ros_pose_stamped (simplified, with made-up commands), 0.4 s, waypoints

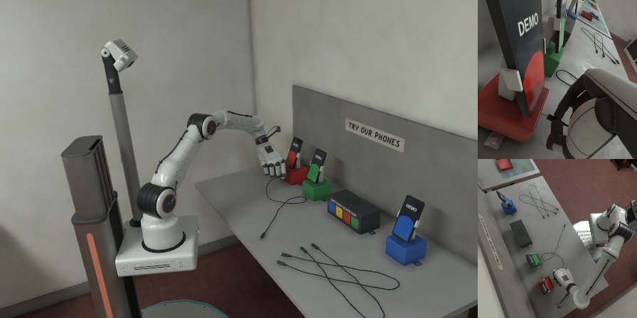R 578 441 834, 14 4 -99, 30 -95 0, 0, tips 24 53 154, 26 77 156, 10 64 89, -14 61 80, -31 59 72. Base. Camera 348 -1333 1697, 2 92 -38, 100 -5 -7
pose: {position: {x: 0.5780, y: 0.4411, z: 0.8340}, orientation: {x: -0.986, y: -0.152, z: -0.075, w: 0.011}}
gripper: {position: 0.0000}
thumb: {thumb_x: 0.0244, thumb_y: 0.0531, thumb_z: 0.1538}
index: {index_x: 0.0262, index_y: 0.0773, index_z: 0.1562}
middle: {middle_x: 0.0096, middle_y: 0.0645, middle_z: 0.0891}
ring: {ring_x: -0.0141, ring_y: 0.0615, ring_z: 0.0796}
little: {little_x: -0.0310, little_y: 0.0594, little_z: 0.0723}
base: {forward: 0.0000, left: 0.0000, turn_left: 0.000}

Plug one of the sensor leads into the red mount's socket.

pose: {position: {x: 0.5834, y: 0.4441, z: 0.8355}, orientation: {x: -0.985, y: -0.152, z: -0.076, w: 0.011}}
thumb: {thumb_x: 0.0269, thumb_y: 0.0719, thumb_z: 0.1442}
index: {index_x: 0.0302, index_y: 0.0584, index_z: 0.1446}
middle: {middle_x: 0.0097, middle_y: 0.0637, middle_z: 0.0898}
ring: {ring_x: -0.0143, ring_y: 0.0619, ring_z: 0.0793}
little: {little_x: -0.0304, little_y: 0.0594, little_z: 0.0724}
base: {forward: 0.0001, left: -0.0001, turn_left: 0.000}
